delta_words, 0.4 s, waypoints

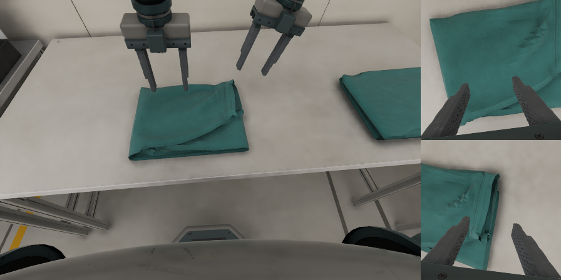R 124 349 475, -28 96 -5, 96 29 7, 72. L -109 341 391, -3 100 2, 100 2 7, 73. Base. Head -3 57. Camera 492, 0 84 54, 100 0 0

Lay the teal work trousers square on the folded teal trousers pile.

R left 14 near 40 tipaway 2 tipright 4 open 7 L left 89 down 5 near 7 tipright 8 open 4 B500500500 E499500
